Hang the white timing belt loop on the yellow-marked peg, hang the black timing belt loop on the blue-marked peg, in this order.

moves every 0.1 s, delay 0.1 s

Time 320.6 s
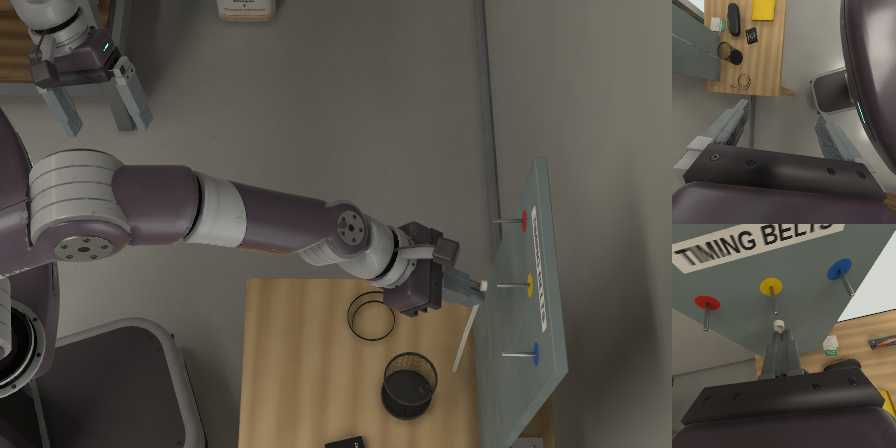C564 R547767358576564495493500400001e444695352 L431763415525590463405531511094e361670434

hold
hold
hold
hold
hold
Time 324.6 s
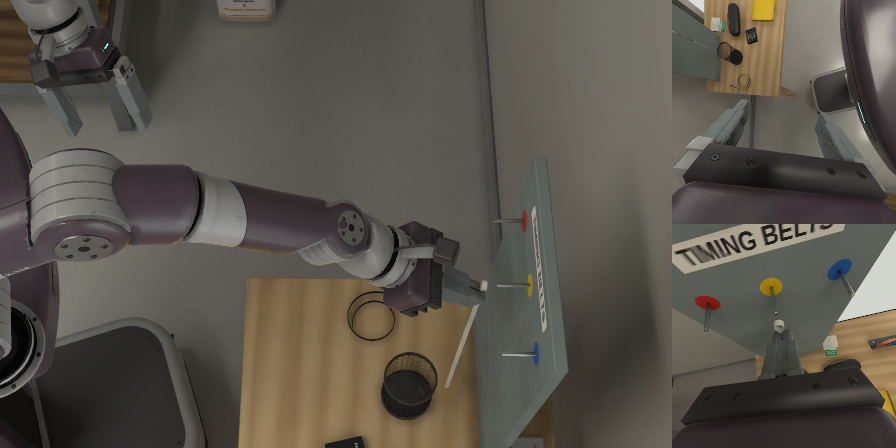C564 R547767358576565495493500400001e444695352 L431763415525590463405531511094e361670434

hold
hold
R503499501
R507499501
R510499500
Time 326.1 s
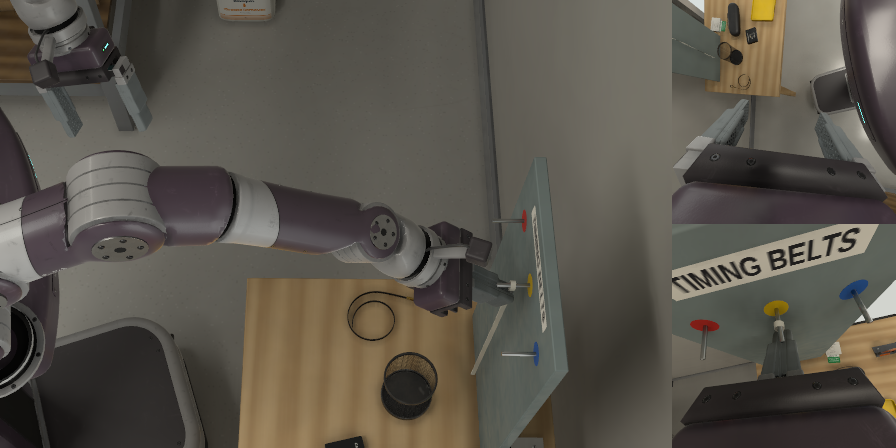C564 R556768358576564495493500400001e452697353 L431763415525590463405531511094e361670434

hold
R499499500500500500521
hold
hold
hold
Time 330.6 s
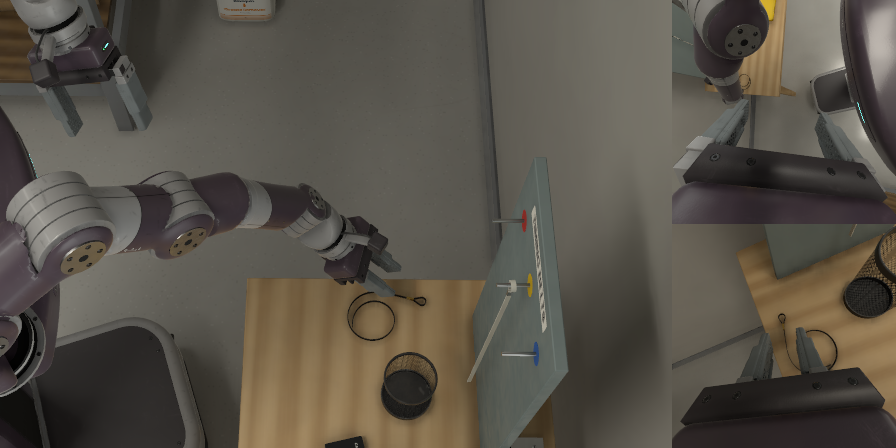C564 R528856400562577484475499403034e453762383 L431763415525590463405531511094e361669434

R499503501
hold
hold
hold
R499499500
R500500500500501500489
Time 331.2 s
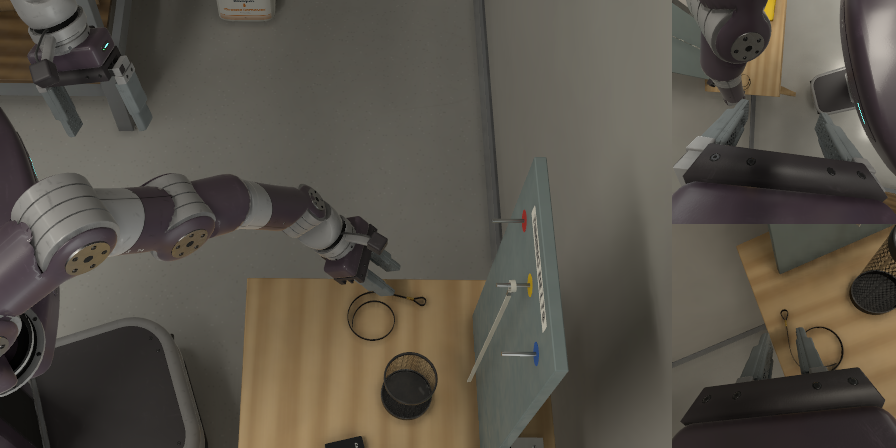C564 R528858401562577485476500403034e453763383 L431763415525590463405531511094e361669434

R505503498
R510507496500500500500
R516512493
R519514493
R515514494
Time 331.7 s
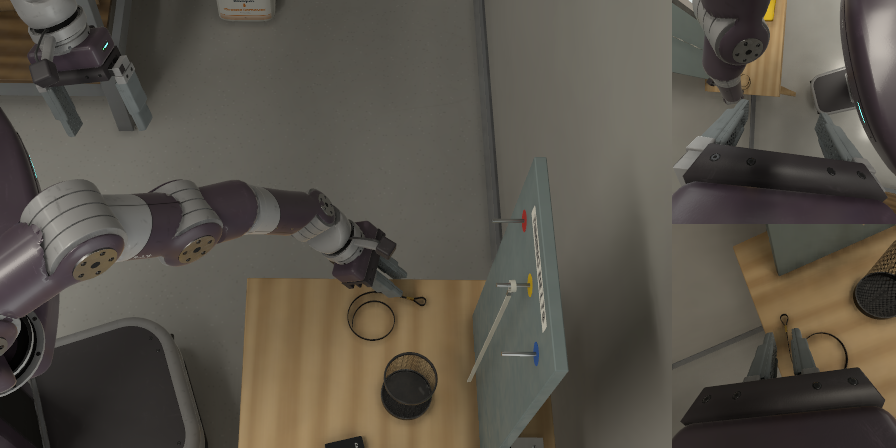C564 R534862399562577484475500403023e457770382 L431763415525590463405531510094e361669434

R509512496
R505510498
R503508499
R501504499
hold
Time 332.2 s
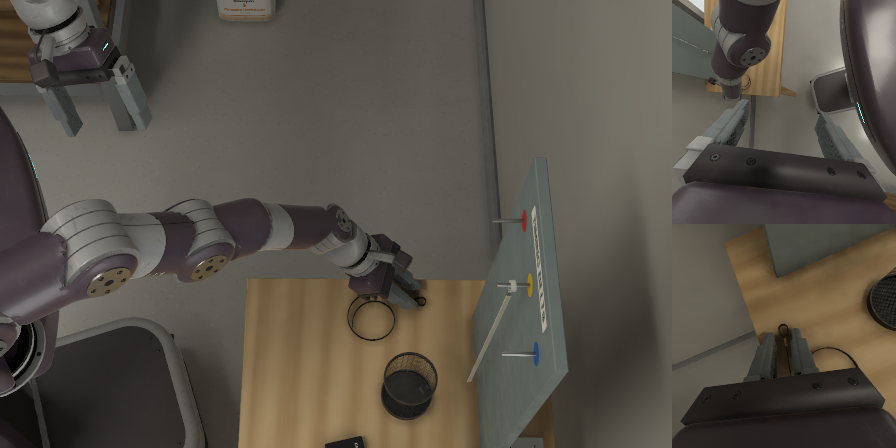C564 R538868398562577484475500403023e458778381 L431763415525590463405531510094e361669434

hold
R500500500500500500477
hold
R499500499
hold
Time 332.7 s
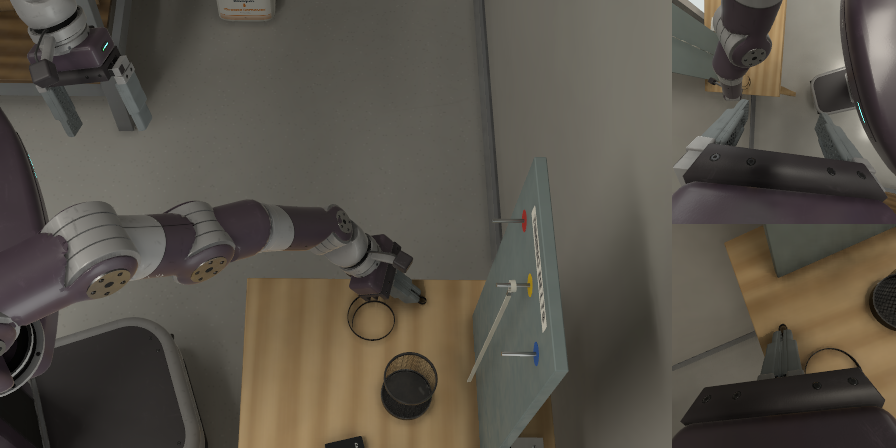C564 R538868398562577484475500403001e458778381 L431763415525590463405531510094e361669434

hold
hold
R499493499
R499485499
R500474500
R500468500500500499500
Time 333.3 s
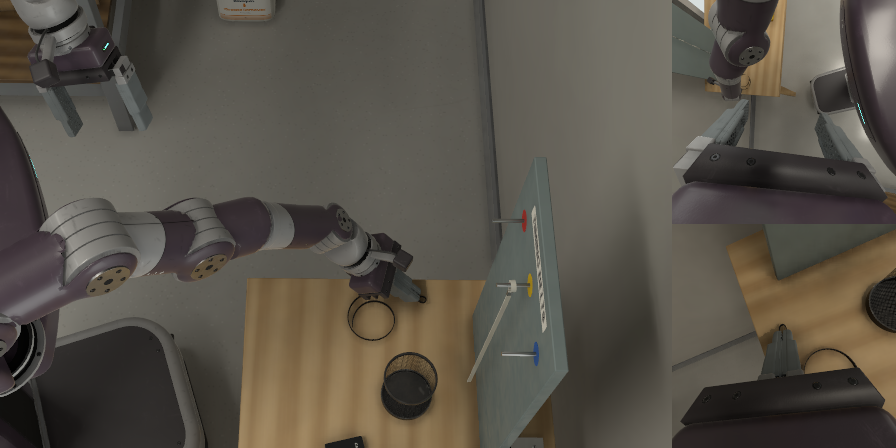C564 R538864398562577484475500403001e458771381 L431763415525590463405531511094e361670434

R500465500499499497500
R500464499498499496500
R501462499497499494500
R502459499496498491500
R502454499495497487500e483482496
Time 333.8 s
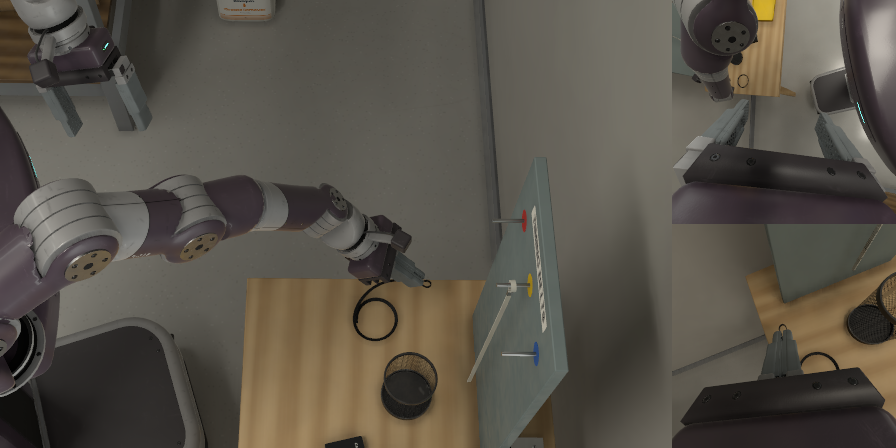C564 R538845398568571483478499403001e455756380 L431763415525590463405531511094e361669434

R502449498494497484500e479483494 Le499501500
R503446497493496483500
R503447495492496482500
R503447494493496481500e487482494 Le500499500
R503449491493496482500e488484493
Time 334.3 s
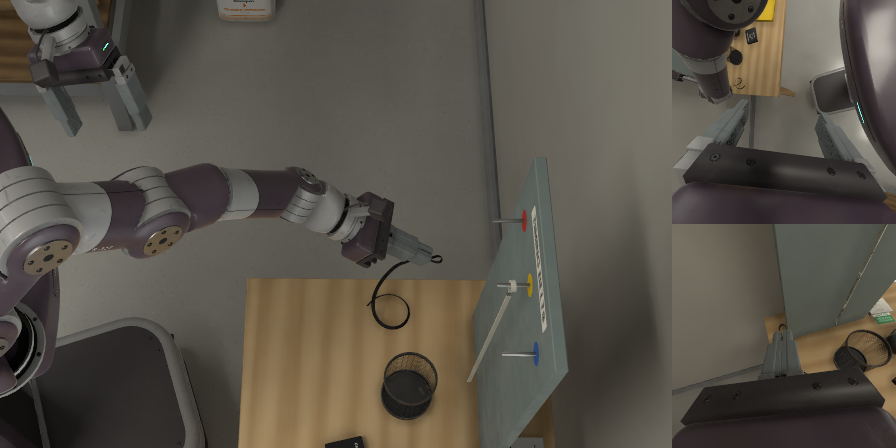C564 R540819396587546483484493402001e445747376 L431763415525590463405531511094e361670434

R503449487493496482500e492483491 Le501499500
R503451484493496481500e495482491 Le500501500
R503453481493496481500e500482490 Le499502500
R503455478493496481500e504482489 Le498501500
R502457474493496481500e504486487
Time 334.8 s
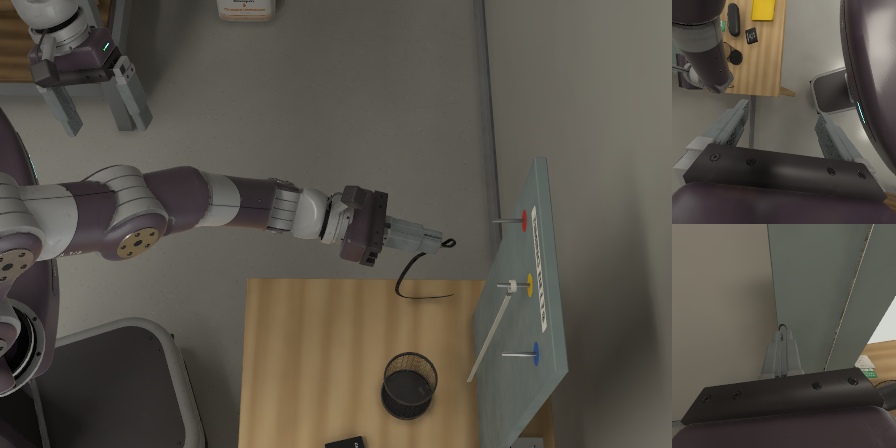C564 R541794388598514486488485402001e443736371 L431763415525590463405531511094e361670433

R502460471494496481500e507489484 Le502498500
R502463468494496480500e510493483 Le501500500
R502468465494496480500e511499480
R502471463495497480500e509506476
R501474461496497481500e510510474
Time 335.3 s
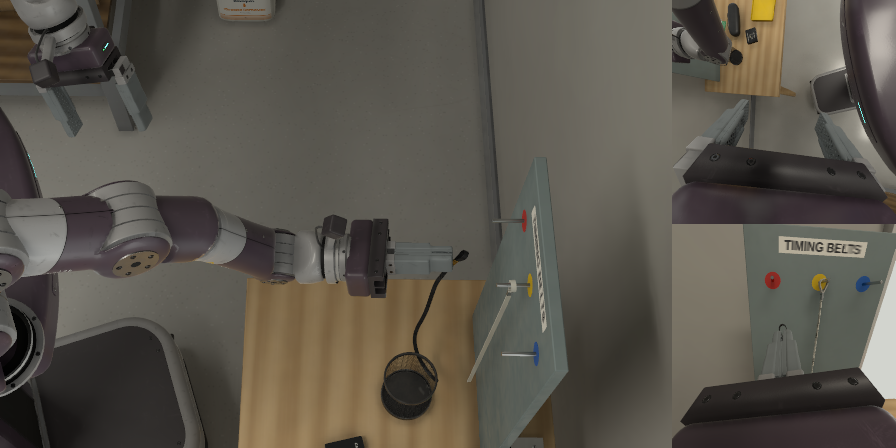C564 R543775371598479494489478403001e447734360 L431763415525590463405531511094e361670434

R500477459496496480500
R500479457496496480500
R500483457496497481500
R500485459496497482500
R501488464497498486500
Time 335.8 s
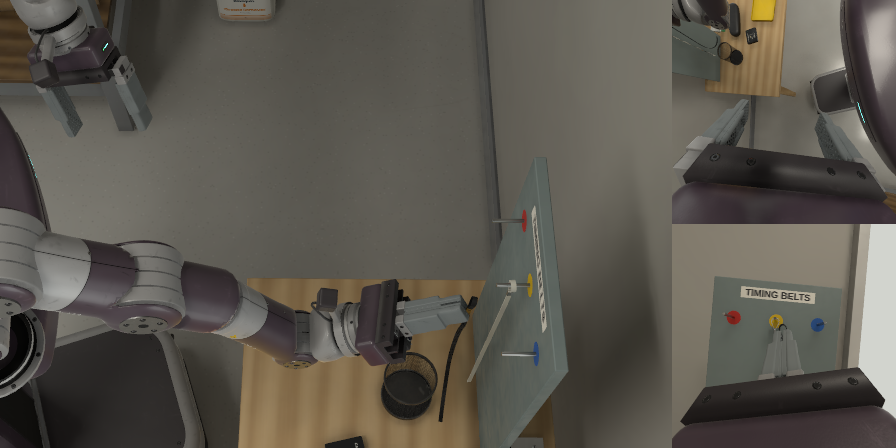C564 R544765350585448503488475404001e453743345 L431763415525590463405531510094e361670433

R501490471498499491500
R501493479499499495500
R500495487
R500497493
R499498496
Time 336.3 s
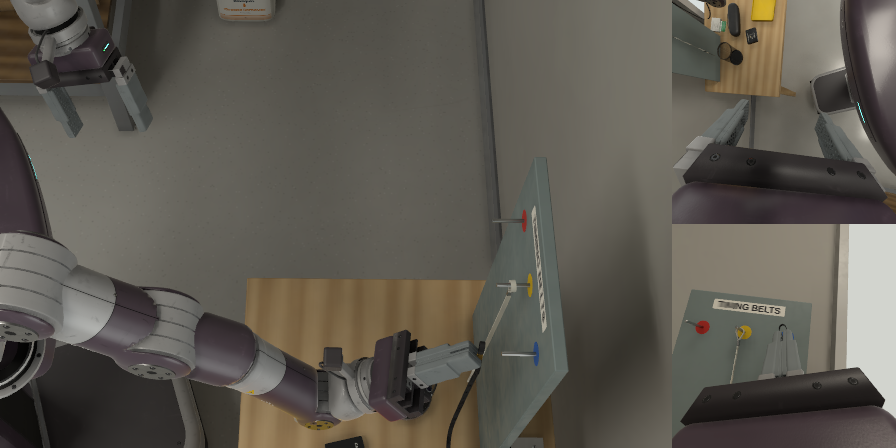C564 R545762337578438506487474404001e455746338 L431763415525590463405531511094e361670433

hold
R499498500
hold
hold
hold
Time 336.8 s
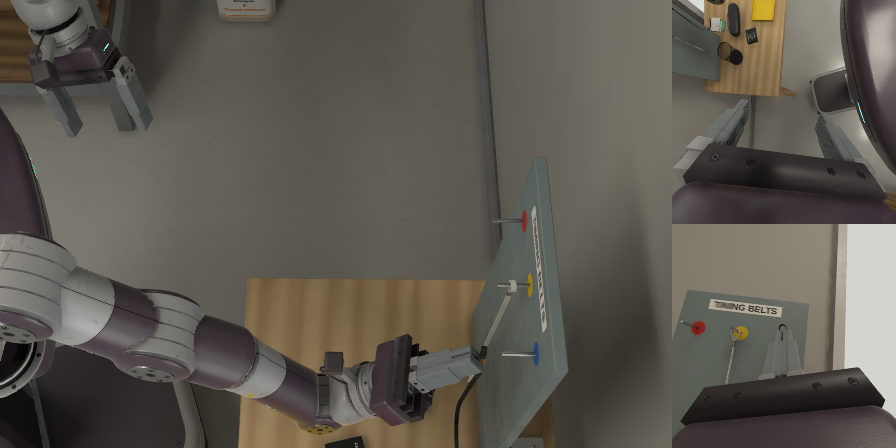C564 R546761336578438506487474404001e455746338 L431763415525590463405531511094e361670433

hold
hold
hold
hold
hold
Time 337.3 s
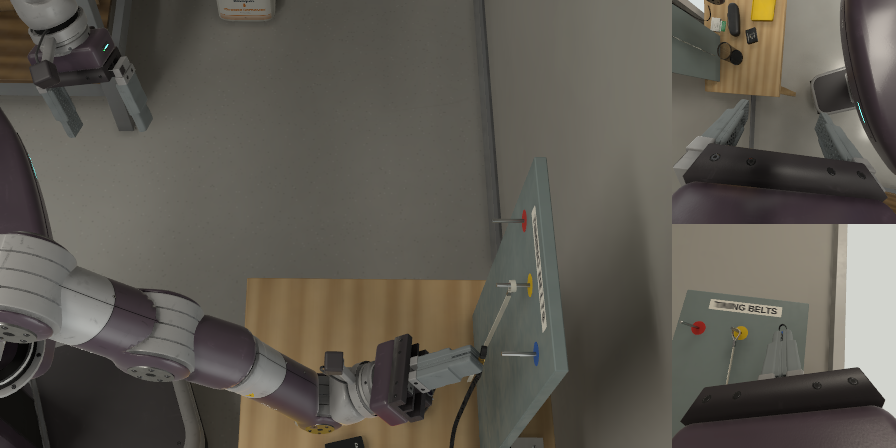C564 R546761336578438506487474404001e455746338 L431763415525590463405531511094e361670433

hold
hold
hold
hold
hold
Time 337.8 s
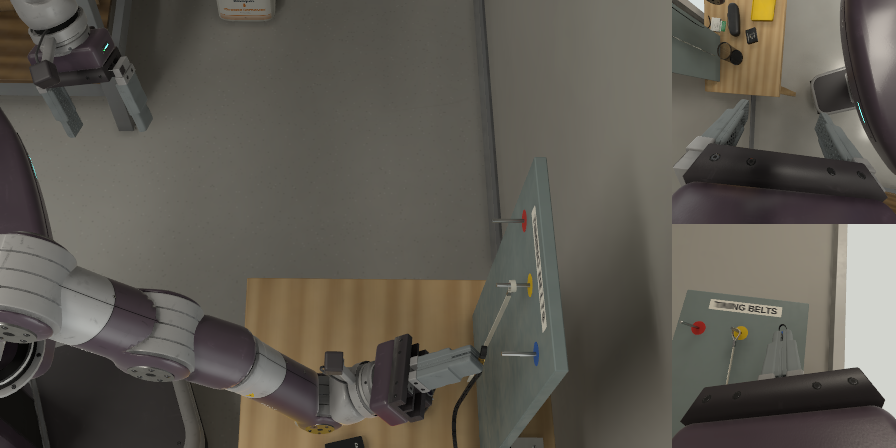C564 R546761336578438506487474404001e455746338 L431763415525590463405531511094e361670433

hold
hold
hold
hold
hold
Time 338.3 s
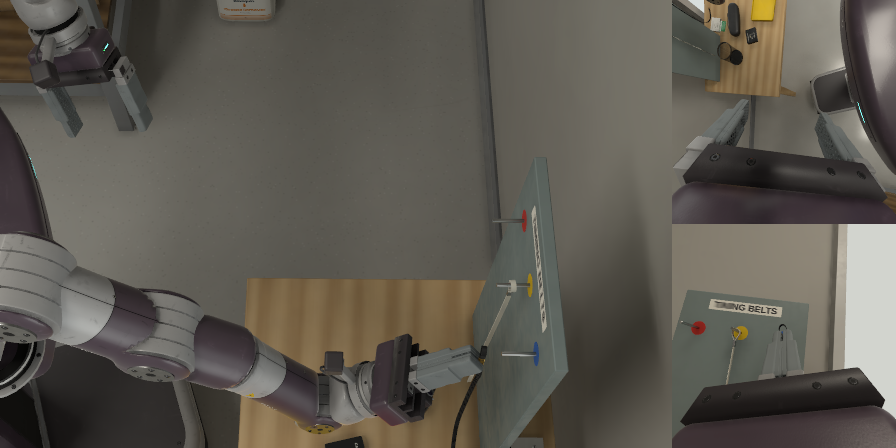C564 R546761336578438506487474404001e455746338 L431763415525590463405531511094e361670433

hold
hold
hold
hold
hold
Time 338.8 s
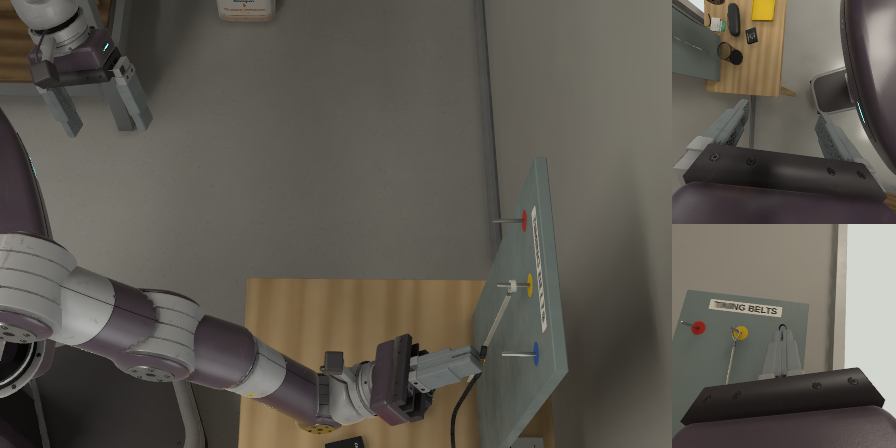C564 R546761336578438506487474404001e455746338 L431763415525590463405531511094e361670433

hold
hold
hold
hold
hold
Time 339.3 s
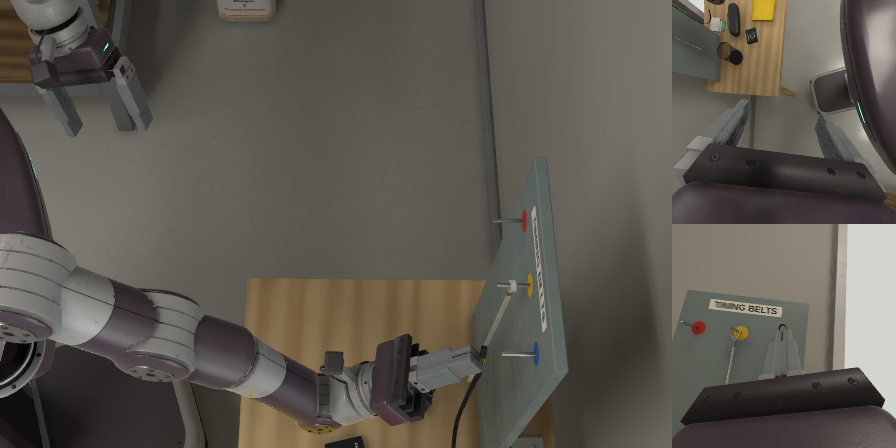C564 R546761336578438506487474404001e455746338 L431763415525590463405531511094e361670433

hold
hold
hold
hold
hold
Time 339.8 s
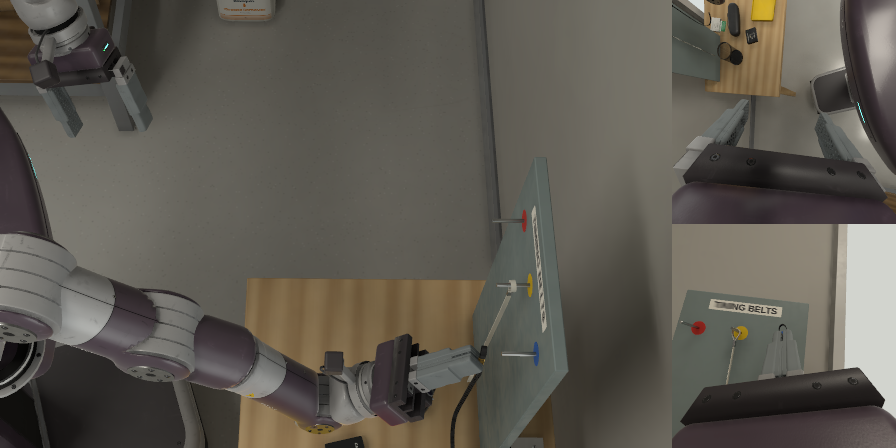C564 R546761336578438506487474404001e455746338 L431763415525590463405531511094e361670433

hold
hold
hold
hold
hold
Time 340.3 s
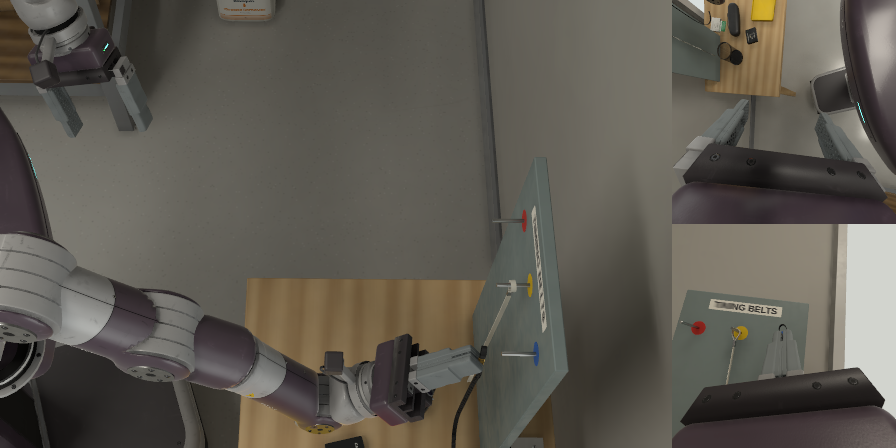C564 R546761336578438506487474404001e455746338 L431763415525590463405531511094e361670433

hold
hold
hold
hold
hold
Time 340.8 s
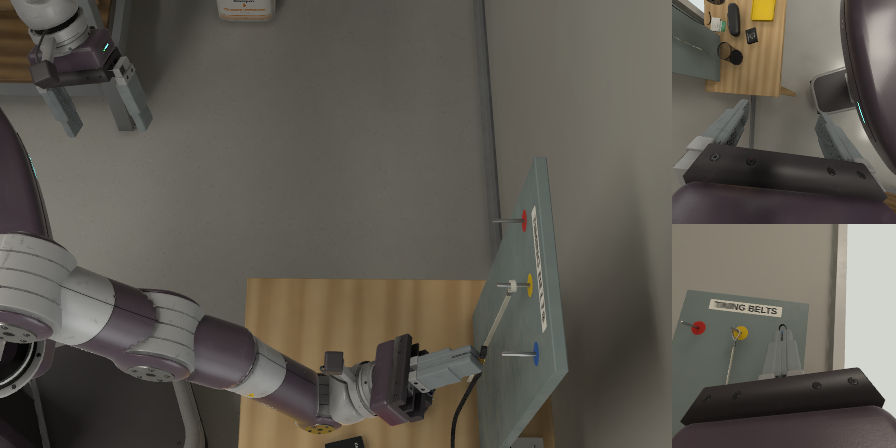C564 R546761336578438506487474404001e455746338 L431763415525590463405531511094e361670433

hold
hold
R503501500
R508502499
R511502499
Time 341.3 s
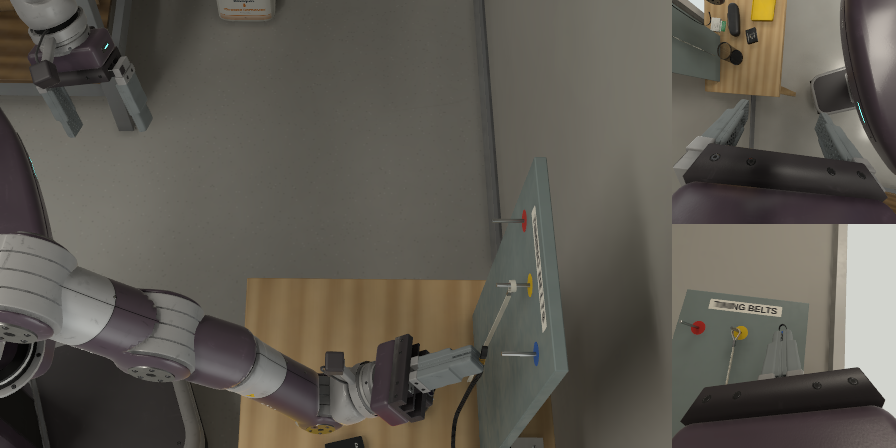C564 R547762336578438506487474404001e456747338 L431763415525590463405531511094e361670433

R512501499
R512500500
R511500501
R509500501
R508500500
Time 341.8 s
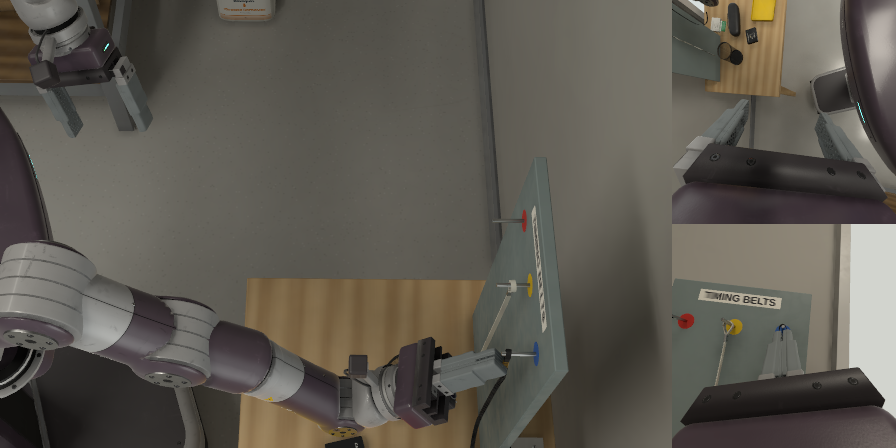C564 R554763336578438506487474404001e460751338 L431763415525590463405531511094e361670433

hold
R501500501
hold
hold
hold
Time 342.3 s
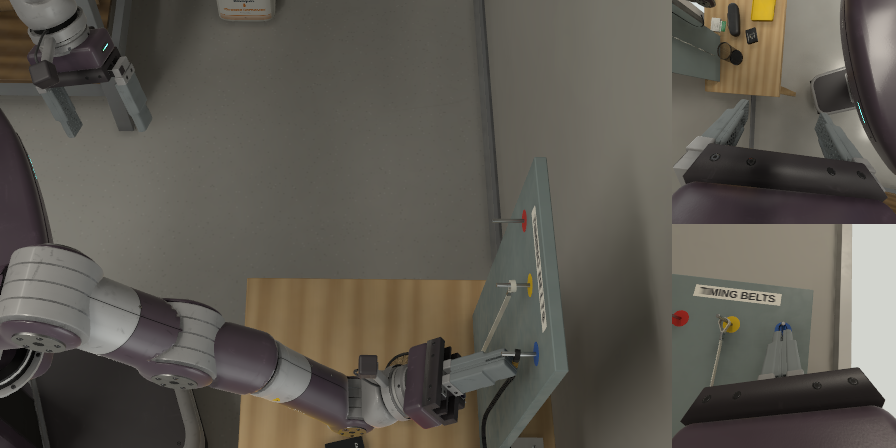C564 R556763336578438506486474404001e461752338 L431763415525590463405531511094e361670433

hold
hold
hold
hold
hold
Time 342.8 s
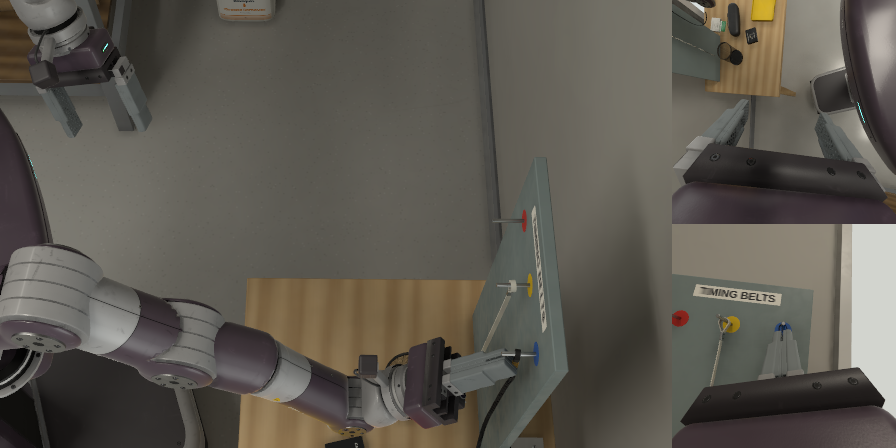C564 R556763336578438506486474404001e461752338 L431763415525590463405531511094e361670433

hold
hold
hold
hold
hold
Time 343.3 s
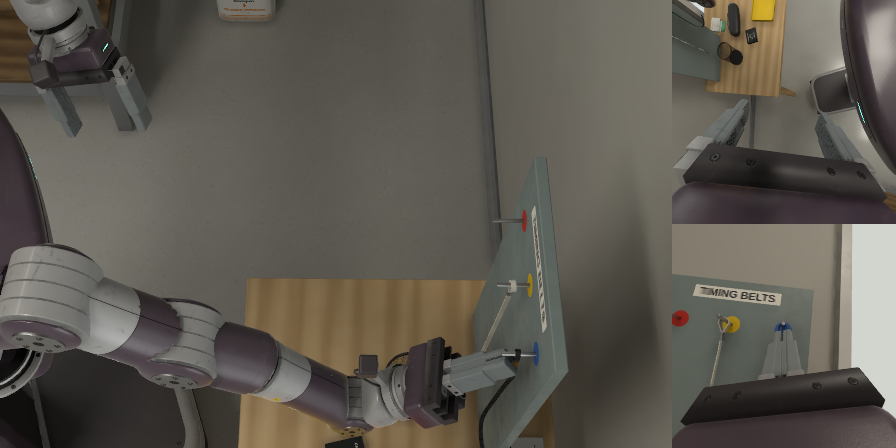C564 R556763336578438506486474404001e461752338 L431763415525590463405531511094e361670433

hold
hold
hold
hold
hold
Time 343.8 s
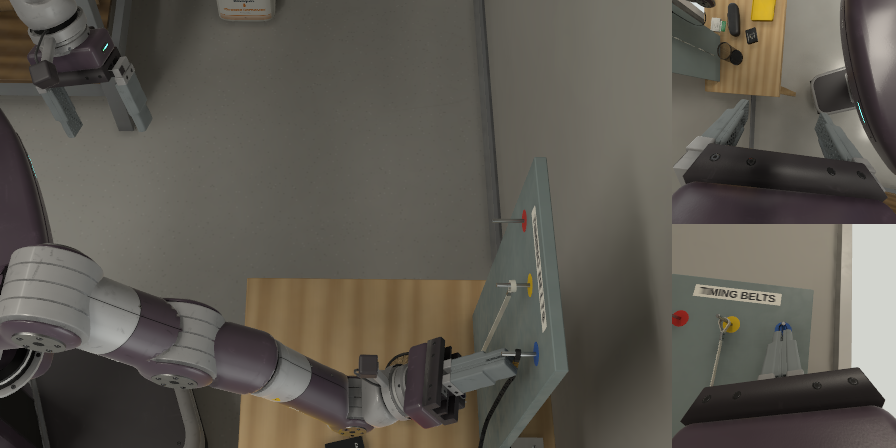C564 R556763336578438506486474404001e461752338 L431763415525590463405531511094e361670433

hold
hold
hold
hold
hold
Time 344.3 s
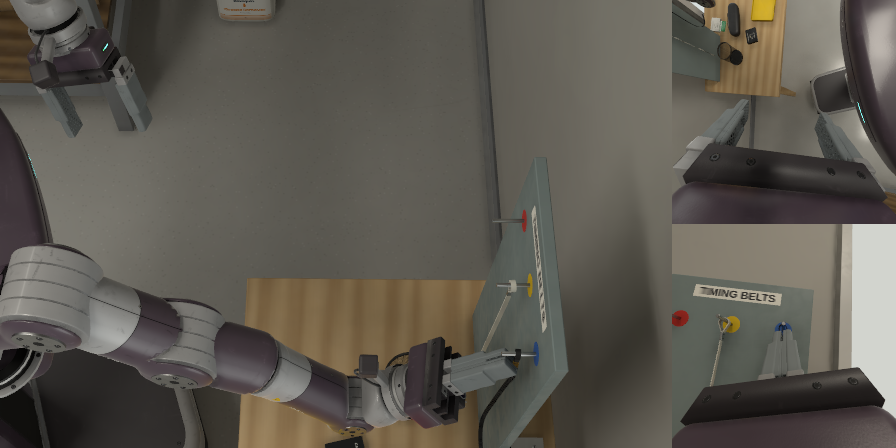C564 R556763336578438506486474404001e461752338 L431763415525590463405531511094e361670433

hold
hold
hold
hold
hold
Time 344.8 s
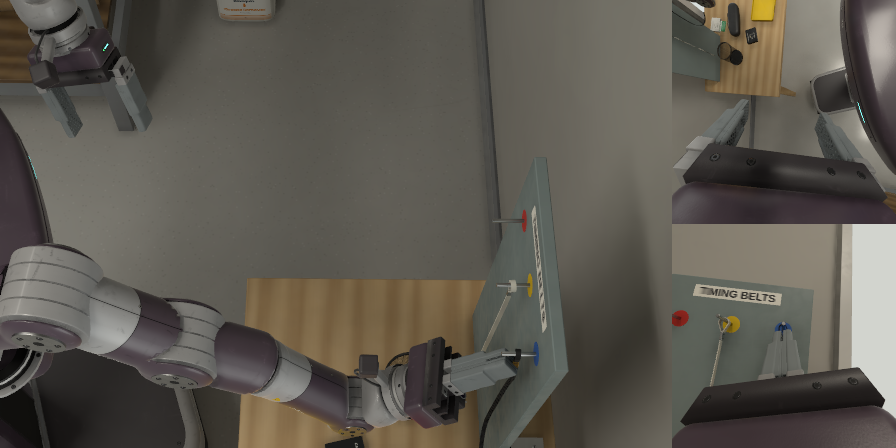C564 R556763336578438506486474404001e461752338 L431763415525590463405531511094e361670433

hold
hold
hold
hold
hold
